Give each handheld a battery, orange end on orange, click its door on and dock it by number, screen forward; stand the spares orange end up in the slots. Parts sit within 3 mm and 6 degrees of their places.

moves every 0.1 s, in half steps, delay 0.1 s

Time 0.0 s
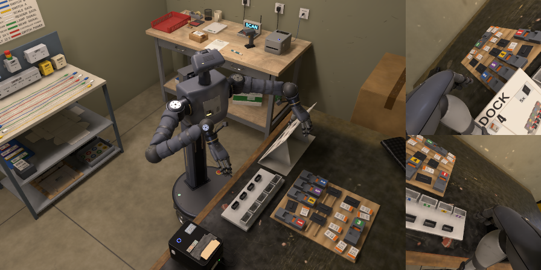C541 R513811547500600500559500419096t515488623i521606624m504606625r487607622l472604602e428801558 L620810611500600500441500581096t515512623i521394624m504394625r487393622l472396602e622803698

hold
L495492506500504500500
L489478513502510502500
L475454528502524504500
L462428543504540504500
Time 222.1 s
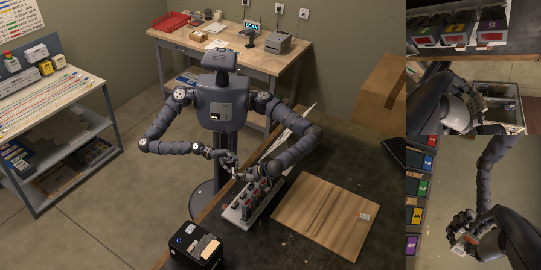C541 R526808536541525412587461530012t515532625i524560625m507558626r490540566l479539559e411817594 L529811527404517523475411461019t515476624i515431626m506455563r490457556l478458551e625779563

Ri500495500
Ri500499500
Rt500509498i499497499m499496499r500500499l500500499
Rt501517495i498494497m499493497r500500497l501500497
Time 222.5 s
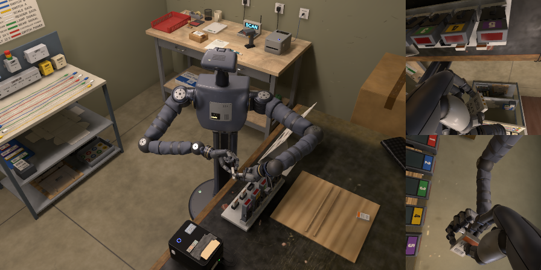C541 R526808536541525412587461530012t515531624i524556626m507558625r490540566l479539559e411817594 L529811527404517523475411461019t515476624i515431626m506455563r490457556l478458551e625779563

Rt502520493i498491496m499491496 Lt501488498i501512497
Rr500500497l501501497 Lt500496499i500504499
Ri498491496m500491496r500500497l501500498 L500500500500502500500t500501500i500499500
Rl500500498 Lt500502500i500498500
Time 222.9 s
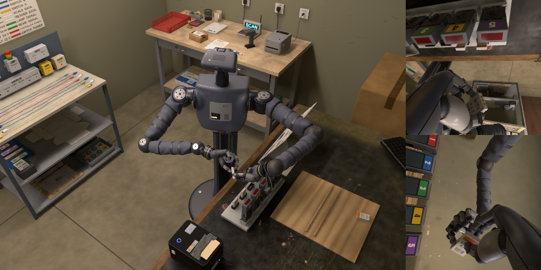C541 R526808536541525412587461530008t515534624i524556625m506557625r490540563l479539556e411817594 L530811527404517523475411461019t515477624i515430625m506455563r490457556l478458551e625779563

Rr500500497l500500498 Lt500503500i501497500
Ri499491497l500500498 Lt500504500i500496500
Rt501519494r500501497l500501498 Lt500505500i500494500m500501505r500500503l501502503
R504502504506500501500 L506498499i500496500m500500506r500501503l500501503
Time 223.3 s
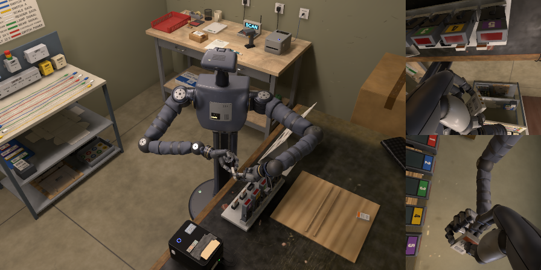C541 R526808536541525412587461530007t516533624i523556625m507556624r490540559l479540554e411817594 L529811527404517524474411461024t515480624i515426626m506455563r490457556l478458551e625780563

R509506509512504499500 L516496497m500500506r500502507l501502505
R521514516524508498500i498492497m499493497r500501499l500501499 L533490493496502500500m500500506r500500504l500501503
R530524525536512497500 L545486492492508501500m500501505r500500503
R539536534546516498500e552530485 L553480491484520503500i500502500r500500502l500500502e513484511
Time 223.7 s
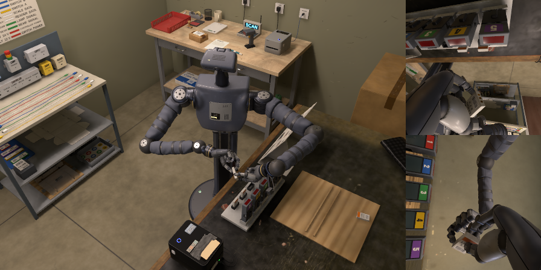C541 R528809538539533414588458523007t515534624i524556625m507556624r490541557l479541552e413819593 L533810526405518524474411462030t515483624i515421626m506456570r490459562l478460556e627779564

R543544536554520499500t503518493r499501499l500501499 L553476493474532504500r500500502
R545552536556520497500 L547474496463544507500m500500501r500500502
R543558536556520497500 L540474500459552508500r500500502l501500502
R543562536554520497500 L536480501459550506500
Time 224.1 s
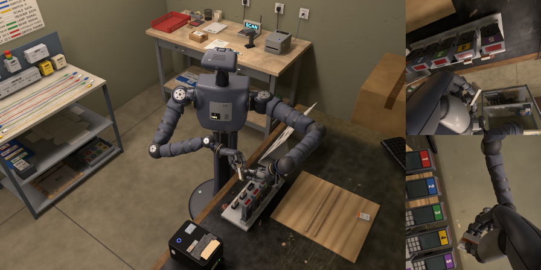C541 R537820545529563428588453495007t514534624i524556625m507556625r490542556l478542551e426826591 L544805525411521541471405486029t515484624i515423626m506457574r490459564l478460558e629776566

R543564534554520497500 L528484503465542505500r500501501
R543570534556520497500 L520490504476530504500r500501501
R541574534554518497500t504518494m499491496r500501499 L512494503484518503500
R538572529550516499500 L504498500492508501500
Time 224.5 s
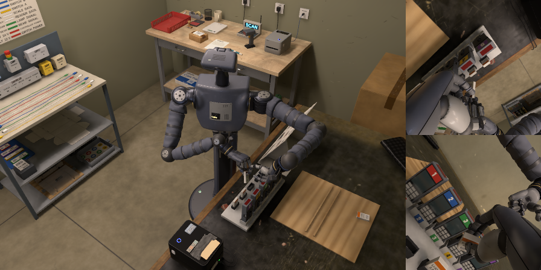C541 R546835554522587455584460463007t514534624i524556625m507556625r490542556l478542551e442836593 L551802526426530560476405518029t515484624i515423626m506456574r490460566l479460559e629775566

R532564525542516498500 L500498500
R522546518530512499500
R513528511518506500500
R506512505
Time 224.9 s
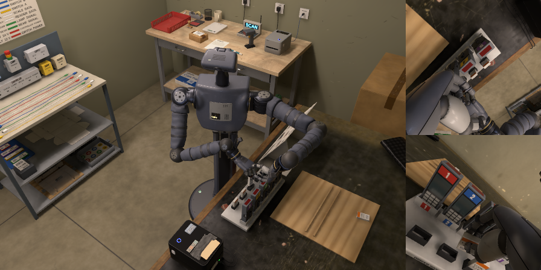C541 R553849560520596482578473444007t515534624i524556625m506556625r490543556l478542551e452841598 L552802526428532562477405522029t515484624i515423626m506456574r490460566l479460559e629775566

hold
hold
hold
hold
R498502498510500497500e495494491
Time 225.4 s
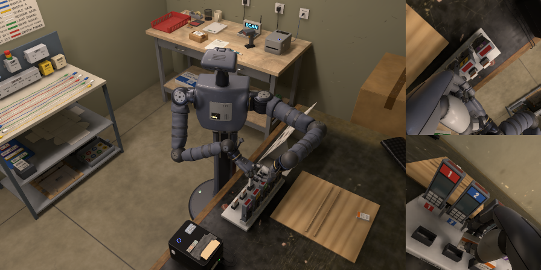C541 R553851561520597485578475442007t515534624i524556625m506556625r490543556l478542551e453842599 L552802526428532562477405522029t515484624i515423626m506456574r490460566l479460559e629775566

R498504496523500494500
R497506492531500493500
R499506492535498493500
R499506492533498493500
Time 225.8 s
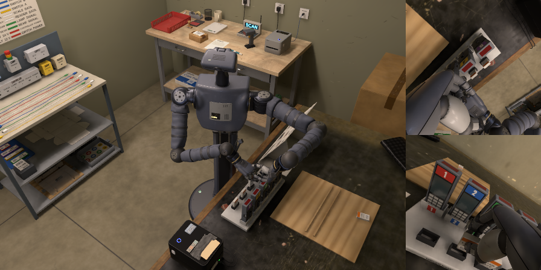C541 R553852560524597502577482439007t515534624i524556625m506556625r490543556l478542551e452841597 L552802526428532562477405522029t515484624i515423626m506456574r490460566l479460559e629775566

R499504494527500494500
R498504496516500497500
hold
hold
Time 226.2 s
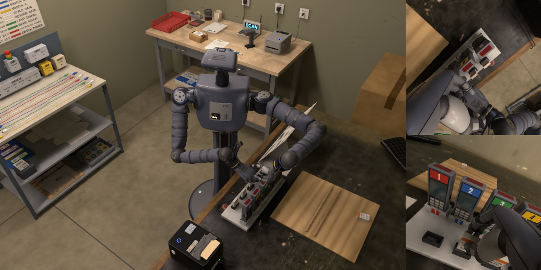C541 R553853560526595518577490437007t515534624i524556625m506556625r490543556l478542551e453840596 L552802526428532562477405522029t515484624i515423626m506456574r490460566l479460559e629775566

hold
R500508502
R500516502
R500518500
R500516500
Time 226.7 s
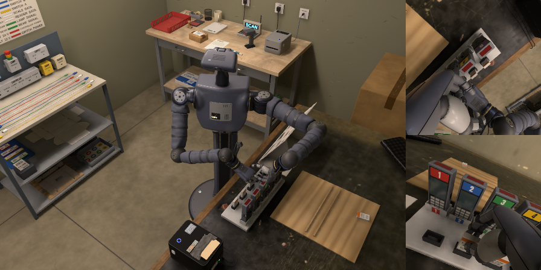C541 R553854560526595518577490437007t515534624i524556625m506556625r490543556l478542551e453840596 L552802526428532562477405522029t515484624i515423626m506456574r490460566l479460559e629775566

hold
hold
R500500500
hold
R500502500t503514495i498494498m499494497 L502500500500502500500
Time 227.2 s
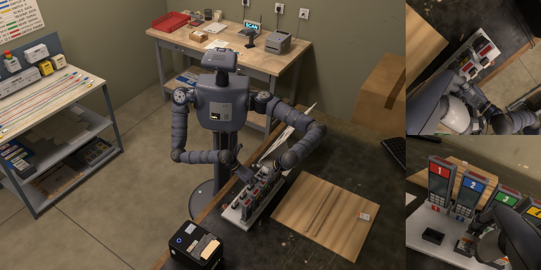C541 R553857560526595518577490437007t515534624i524556625m506556625r490543556l478542551e453841597 L552802526428532562477405522029t515484624i515423626m506456574r490460566l479460559e629775566

R500512500t501505499i499498499m500498499 L514504499496504498500
R500520500t500499500i500501500m500501500 L530508497492508495500
R500516502t500498500i501502500m500502500 L561514493485518491500
R500506502t500497500i501503500m500503500 L587520488477526488500e522490522
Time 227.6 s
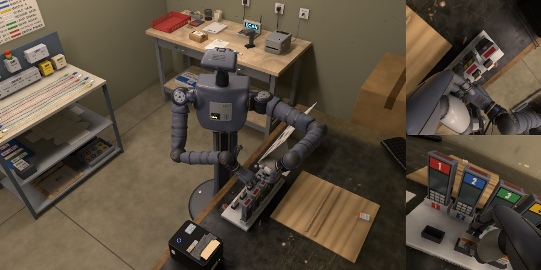C541 R553860560526595518577490437010t515532624i524557625m506557625r490543556l478542551e452841598 L557803526432536564476407527029t515484624i515423626m506456574r490460566l479460559e630775567

Rt500496500i500504500m500504500 L612528486469530485500e531488533
R500498500t500494500i500508500m500509500r500498504l500498503 L624534487467534483500
R500490500t500496500i500507500r500499504l501497505 L628540487466536481500
R500480500i500505500r500498507l500499503 L628544487466536481500
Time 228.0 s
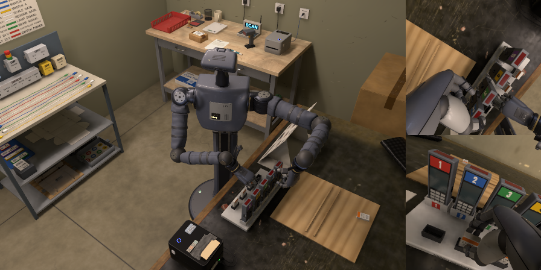C541 R553860560526595518577490437022t515527624i524564625m506564625r490542558l478541552e452842598 L582810523452557567475418552029t515484624i515423626m506456574r490460566l479460559e636773574

R492464501500500502500l501499505 L626548487466536481500
R480446502r500500504 L626548487466536481500
R458428502498500502500r500500502l501499504 L625550489466536481500
R438416502498500504500r500500502 L623550489466536481500
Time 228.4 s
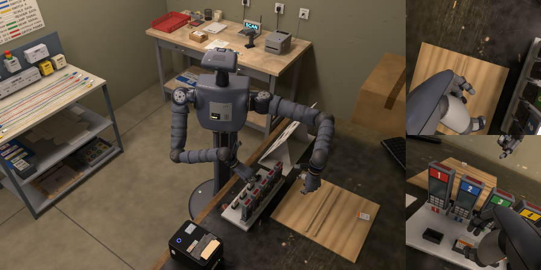C541 R550851560526595518577491437026t515526624i524567625m506567625r490541564l479539558e452840596 L610821520478578559483437576029t515484624i515423626m506456574r490460566l479460559e643775584

R415412502497500506500 L623552491466536481500
R401414503497500506500r500500501 L623554491466534481500
R393418504497500506500 L623556491466534481500
R391420504497500506500 L625556491466534481500
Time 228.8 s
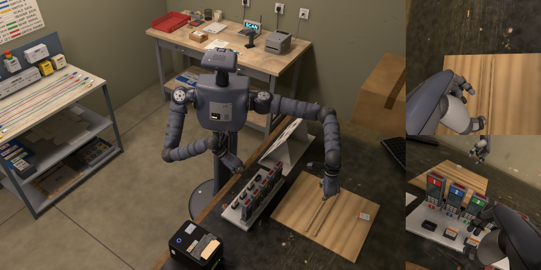C541 R532832561523596515577492437026t515526624i524567625m506567625r490540566l479539559e441834591 L637833517503591541497459591029t515484624i515423626m506456574r490460566l479460559e649775597

R387422504497500508500 L625558491465536483500
R387426504497500508500 L623562491465536483500
R389432504497500508500 L617564490465532485500
R391438504497500508500 L611562492467530485500
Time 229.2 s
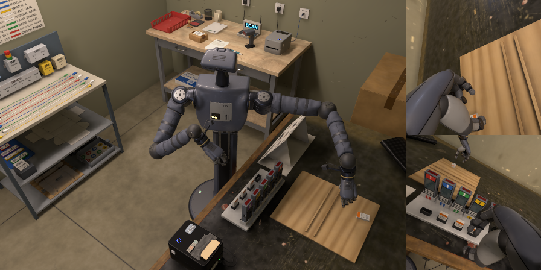C541 R508816561518598512577493436026t515526624i524567625m506567625r490540566l479539559e425825590 L664846515523596515519480596029t515484624i515423626m506456574r490460566l479460559e651775606

R403450503497500506500 L599556493471526485500
R417460503498498504500 L585548494475522488500
R432470502500498504500 L571540494479518490500
R450480499500500504500 L553530497485514491500
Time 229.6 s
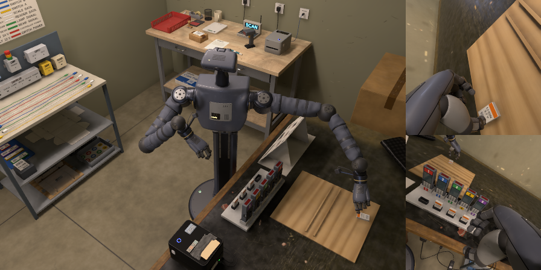C541 R489806562515599509577494437026t515526624i524567625m506567625r490540566l479539559e411817594 L685857512532594492535496594029t515484624i515423626m506456574r490460566l479460559e651777604

R468488499 L532520497491508493500
L516508497
hold
hold
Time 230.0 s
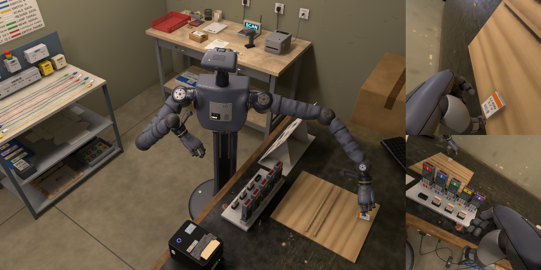C541 R483804562513599509577495437026t515526624i524567625m506567625r490540566l479539559e407814596 L691861512535593485539500592029t515484624i515423626m506456574r490460566l479460559e650781601

L498510502500502500500
L498522502
L498534502
L498540500
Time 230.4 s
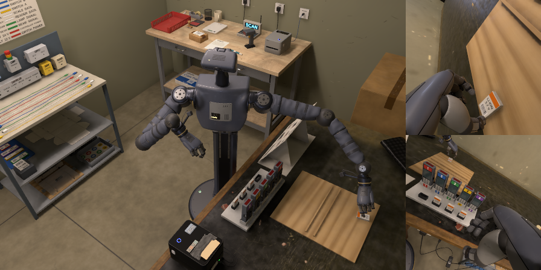C541 R483804562513599509577495437026t515526624i524567625m506567625r490540566l479539559e407814596 L691864512534593485540500592029t515484624i515423626m506456574r490460566l479460559e649782600

L498538500
L498532500t500496500i500505500
L500522500t500495500
L498514500i500506500
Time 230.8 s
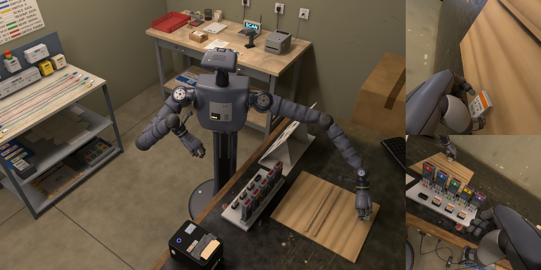C541 R483804562513599509577495437026t515526624i524567625m506567625r490540566l479539559e407814596 L690871512534593485540500592026t515482624i515425626m506456574r490460566l479460559e648787597

Lt500496500i500506500
Lt500496500i500506500
L500500502t500499500i500506500
Lt500496499i500506498m500500499
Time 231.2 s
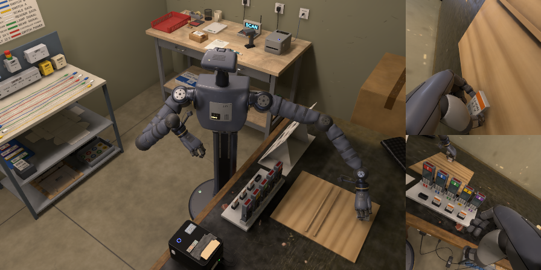C541 R483804562513599509577495437026t515526624i524567625m506567625r490540566l479539559e407814596 L690872512534593485540500592020t515478625i515430626m506456574r490460566l479460559e647788596

Lt501489498i501512497m500500497r500500497l500500498
Lt502483496i502515495
Li502514496m500500497r500500497l501500497
Lt501483496i502515496m500500497r500500497
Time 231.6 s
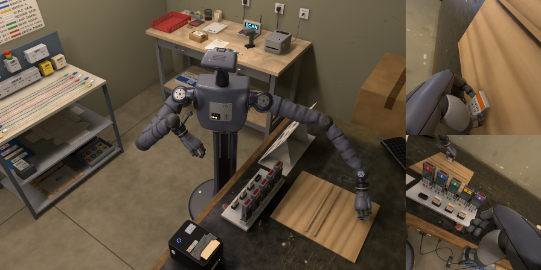C541 R483804562513599509577495437026t515526624i524567625m506567625r490540566l479539559e407814596 L690873512535593485540500592019t515478624i515432625m506456571r490460563l479460557e647788597

Lm500500497l501499498
Li502516496m500500497r500500497l500500498
L500498500
L500490500m500500497r500499497l500500498
L498478502e509494515
L491460505502504502500m500500497r500499498l500499498
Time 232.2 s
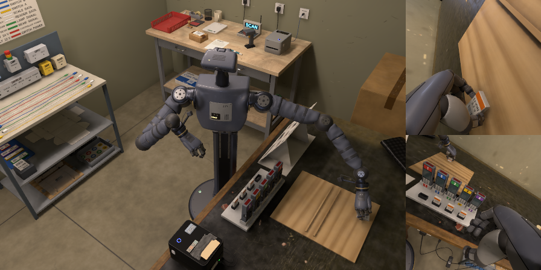C541 R483804562513599509577495437026t515526624i524567625m506567625r490540566l479539559e407814596 L690872512534593485540500592019t515477624i515432625m506456567r490460559l479460554e647788597

L481444512504510504500
L462426519509518509500m500499498r500499498l500499498
L445420529513526513500
L432418536516530518500
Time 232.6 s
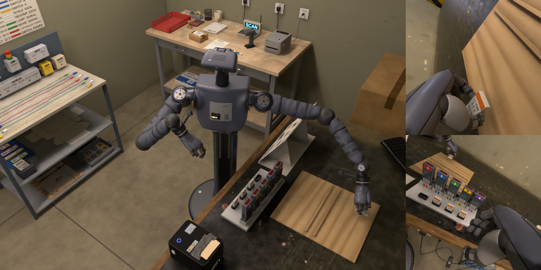C541 R483804562513599509577495437026t515526624i524567625m506567625r490540566l479539559e407814596 L686861514530594486547498588019t515477624i515432625m506456564r490459557l478459552e650780603

L422420541520534520500r500498499
L418420543520538520500
L420420541520538522500
L420420541520538522500
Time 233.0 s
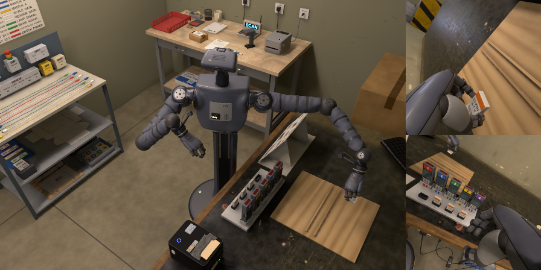C541 R483804562513599509577495437026t515526624i524567625m506567625r490540566l479539559e407814596 L670844523516598493567495574019t515477624i515432625m506455563r490457556l478459551e653771611

L418422541520538522500
L416422541522538520500
L416424541522538520500
L416436539522540518500
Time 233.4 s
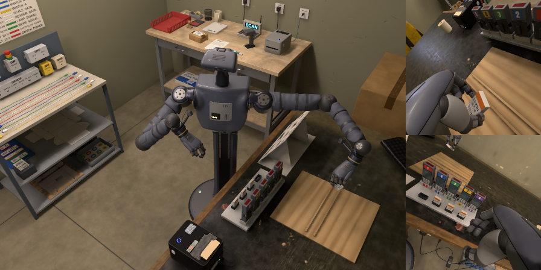C541 R483804562513599509577495437026t515526624i524567625m506567625r490540566l479539559e407814596 L652828532501600505585496552019t515477624i515432625m506455563r490457556l478459551e653768614

L414450538523544516500
L412468540525550512500
L410482540525554508500
L408490540527556508500
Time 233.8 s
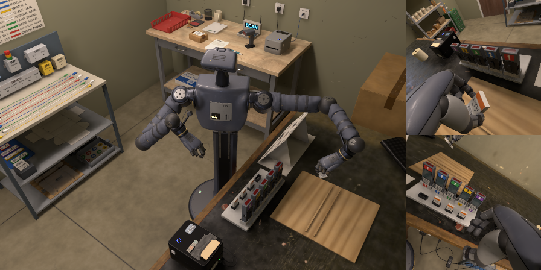C541 R483804562513599509577495437026t515526624i524567625m506567625r490540566l479539559e407814596 L634816541496598522597499522019t515477624i515432625m506455563r490457556l478459551e652771610

L408494540528558506500
L408496542526558506500
L408496542524556506500e479530442
L414498538522552502500e479516446
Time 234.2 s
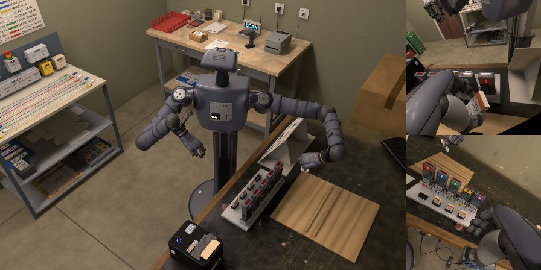C541 R483804562513599509577495437026t515526624i524567625m506567625r490540566l479539559e407814596 L615815551505592540598503481019t515477624i515432625m506455563r490457556l478459551e650778600

L420498537518548500500e477500444
L418500537516548497500e477488446
L410504544515552491500e466490433
L401504549511556487500e453500421
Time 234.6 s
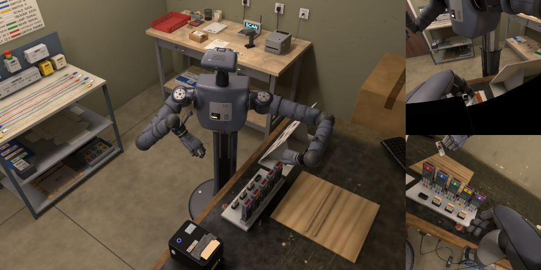C541 R483804562513599509577495437026t515526624i524567625m506567625r490540566l479539559e407814596 L598814559522586547585507447019t515477624i515432625m506455563r490457556l478459551e645778588

Re504504500 L397506551509556485500e438500410
L399508553509556485500e422504405
L399508553509558485500e405496399
L405512550509558485500e381478397
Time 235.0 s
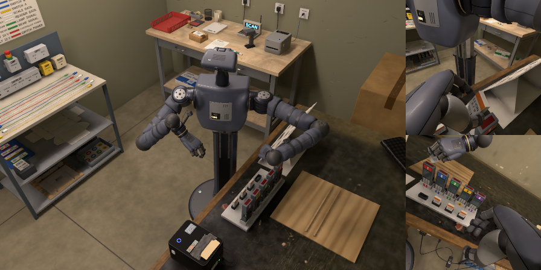C541 R483804562513599509577495437026t515526624i524567625m506567625r490540566l479539559e407815596 L578816569550578538556504417019t515477624i515432625m506455563r490457556l478459551e632778570

Re502502498 L420522543508556483500e370464408
L441538535504556482500e364462426
L466558525498554480500e367468444
Re498500500 L487572515494554479500e367476458
